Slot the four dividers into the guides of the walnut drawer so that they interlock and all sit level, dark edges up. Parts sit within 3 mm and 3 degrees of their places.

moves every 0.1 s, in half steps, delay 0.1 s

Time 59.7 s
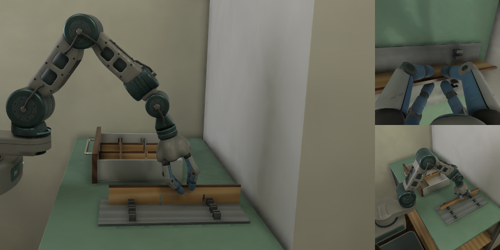C511 R503615598534594505576476439026t500478658i522500658m500522658r477500658e428505595

R500460500
R500470500
R500482500
hold
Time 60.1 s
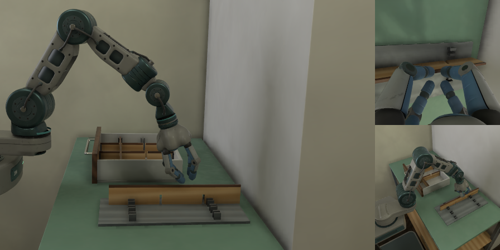C511 R503607599534594505575476439024t500479657i522500657m500522657r478500657e424502596

hold
hold
hold
R500514500
R500530500500502500500
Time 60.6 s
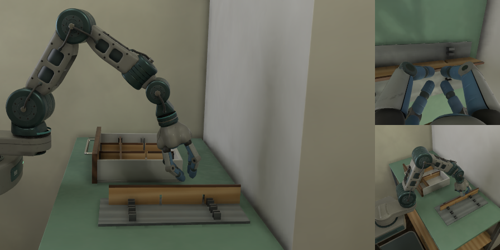C511 R504606599534594505576476439024t500479657i522500657m500522657r478500657e423502596

R500538500
R498538499
R498532499
R500524500
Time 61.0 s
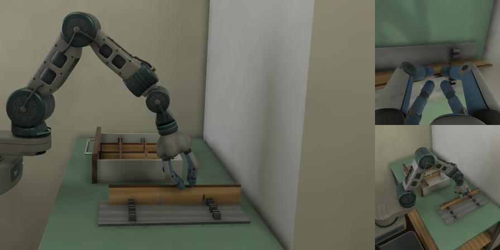C511 R503613599534594504575476438024t500479657i522500657m500522657r478500657e427504596

R500512500
R500504500
hold
hold
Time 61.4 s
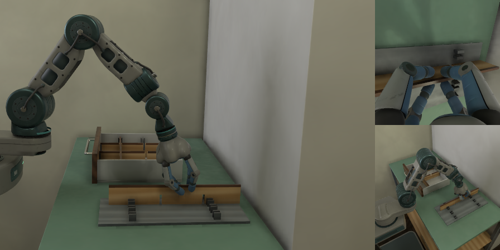C511 R503617599534594504575476438024t500479657i522500657m500522657r478500657e429506596

Rt500504500i495500500m500495500r505500500
hold
Rm500495500
Rt500504500i495500500m500495500r505500500
Rt500504500i495500500m500495500r505500500
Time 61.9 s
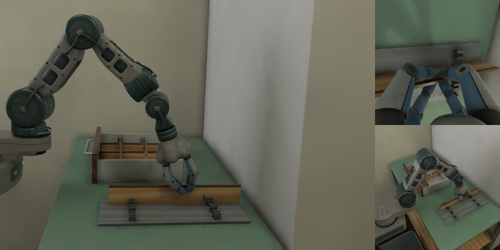C511 R503616599534594504575476438015t500483657i517500657m500517658r483500657e429506596

Rt500504500i495500500m500495500r505500500
Rt500503498i494500497m500493496r506500497
Rt500511493i482500489m500481488r518500489
Rt500518488i471500480m500471480r528500480
Rt500519488i470500479m500470479r529500479
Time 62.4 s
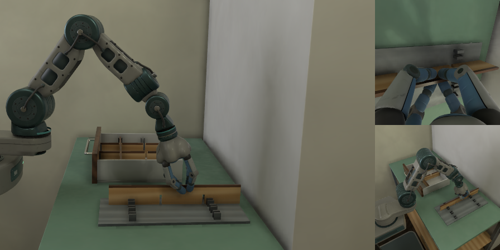C511 R503616599534594504575476438011t500485657i515500658m500515658r485500658e429506596

R500490500r528500480
R500472500t500517490
R500450500
R500434500
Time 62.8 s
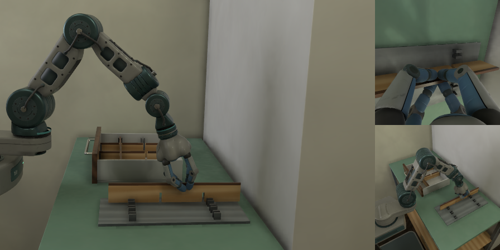C511 R503614599534594504575476438008t500487655i513500656m500513656r487500656e428505596

R499418502
R499404504
R494402519498492499500
R484416545498482499500
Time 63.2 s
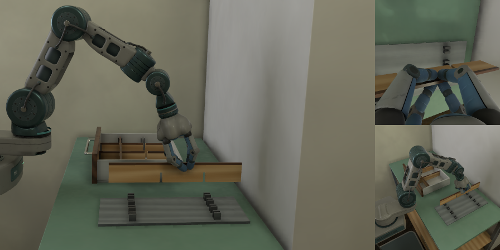C511 R503597599534594504575476439008t500487655i513500656m500513656r487500656e419499596

R478438567496474499500
R473464576494468498500
R473486577492466498500
R473496577492466498500
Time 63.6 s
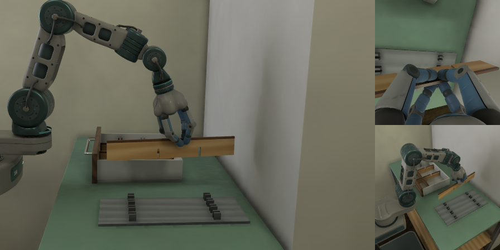C511 R499583612535594508584473454008t500487655i513500656m500513656r487500656e409496600

R473500577491464495500
R473502576492464493500
R474502574492466493500
R474502572490466493500
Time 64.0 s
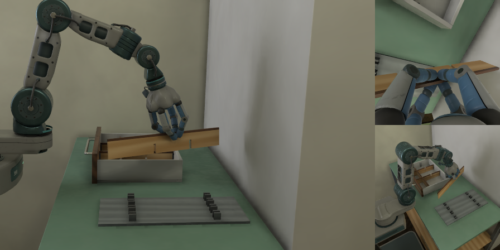C511 R493583628536593511592467479008t500487655i513500656m500513656r487500656e405495605

R474500574490466491500
R474500574492466491500
R473500576496466493500
R473502576498464493500
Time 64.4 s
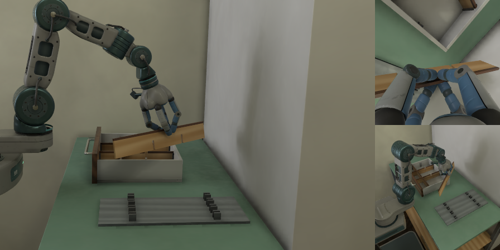C511 R488583644538591514592461506008t500487655i513500656m500513656r487500656e402494610

R473500576497464495500
R475500576501464498500
R476500574503466503500
R476500572506466508500
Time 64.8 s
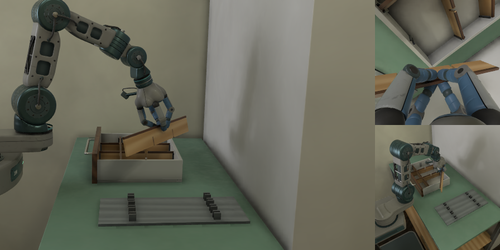C511 R482583662537590523585458531008t500487655i513500656m500513656r487500656e401495614

R476500572505466512500
R477502570505466512500
R476500572505466512500
R476500572504464514500
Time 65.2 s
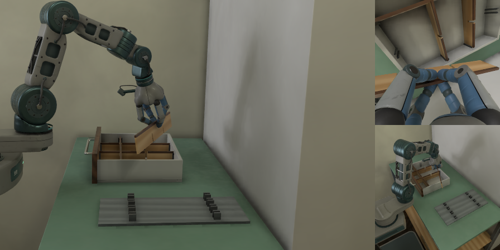C511 R477583676525591532579462548008t500487655i513500656m500513656r487500656e407496618

R476500572502466513500
R478502573502470513500
R476502572502474513500
R477502568500482513500
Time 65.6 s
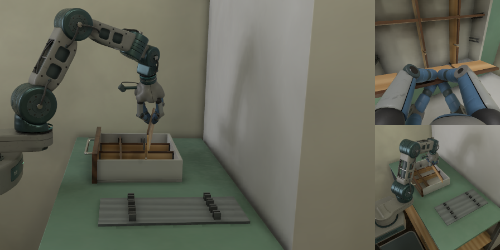C511 R471584694504592539566468568008t500487655i513500656m500513656r487500656e416502626

R479504563500490508500
R482504553501494504500
R486506540
R492508527
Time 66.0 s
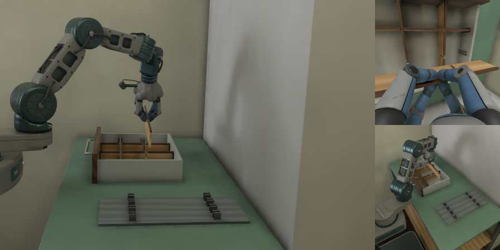C511 R466585708494592538561473574008t500487655i513500656m500513656r487500656e421508635

R495506515
R498502506
hold
R498500499
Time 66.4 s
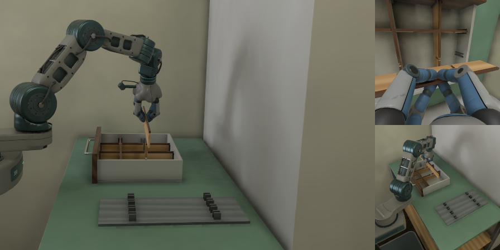C511 R465586712494592539561473574008t500487655i513500656m500513656r487500656e421509638

hold
hold
Rt500516491i471499479
R500504500501500498500
R501514502501500496500
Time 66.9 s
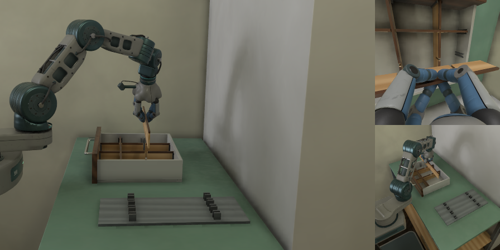C511 R464586712494592539561472574008t500487656i513500656m500513656r487500656e421509638

R501522502499500496500
R500528500
R499528498
R499526498
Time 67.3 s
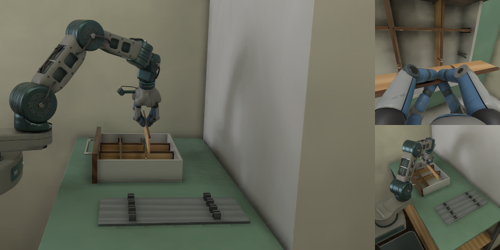C511 R465591712496592539561471574008t500487656i513500656m500513656r487500656e420509639

R501522498
R500520500
R501516498
R501512496
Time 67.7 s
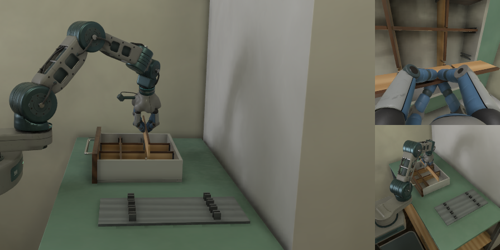C511 R465597712496592539561471574008t500487656i513500656m500513656r487500656e421510640

R501510498498502499500
R500510500496500499500
R498512501494500498500
R499512502494500498500
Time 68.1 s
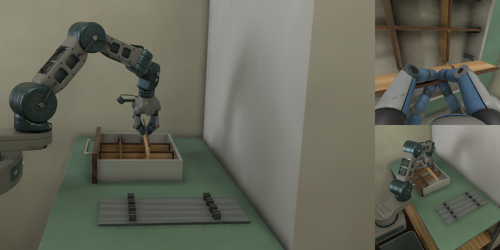C511 R465599712497593537561472575008t500487656i513500656m500513656r487500656e422510640

R499514502496500501500
R499516502
R501518502498500499500
R499522502
